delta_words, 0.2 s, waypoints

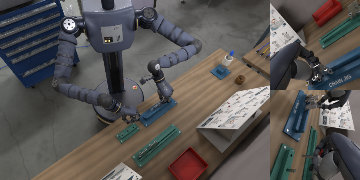R 8 950 432, 27 84 -48, 92 -8 37, 0, tips 18 36 106, 19 53 108, 6 44 68, -10 41 60, -22 40 55. L 177 944 572, 3 100 -4, -65 5 76, 0, tips 14 -41 124, 23 -53 126, 6 -54 125, -10 -43 56, -22 -42 51. Camera 1051, 1 82 57, 100 -1 0

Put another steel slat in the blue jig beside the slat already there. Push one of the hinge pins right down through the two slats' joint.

R down 1 cw 1 open 1t500501499i500499499m500500500r500500500l500500500 L down 14 away 2 tipnear 1 cw 2t503478491i497512495m499509496r500500500l501501501
